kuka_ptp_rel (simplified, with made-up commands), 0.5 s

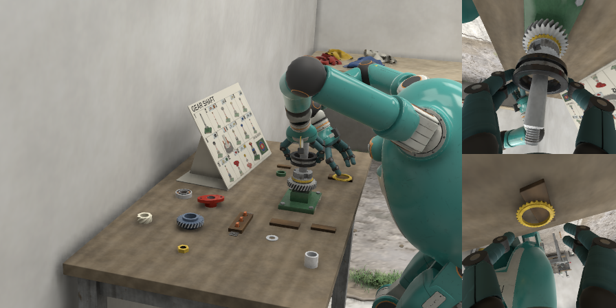R joints 86 81 -76 122 -64 87 -16, 285 -245 52, -57 9 -82, -28 -96 9, 79, tips 0 -49 145, 12 47 146, -12 47 146. L joints 136 65 -112 128 -65 28 82, 381 1 155, -2 -57 -82, 99 11 -10, 74, tips 0 48 146, 12 -42 147, -12 -43 147. Torso joints 410. Camera 60 1807 766, 28 -91 -32, -95 -31 3

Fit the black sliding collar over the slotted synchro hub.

R: PTP_REL {A1 -0.01, A2 -0.03, A3 -0.01, A4 -0.06, A5 0.00, A6 0.01, A7 -0.03}
R: GRIP(79.2)
L: PTP_REL {A1 -1.10, A2 -1.44, A3 -1.91, A4 -0.01, A5 -3.18, A6 -2.50, A7 1.56}
L: GRIP(58.8)
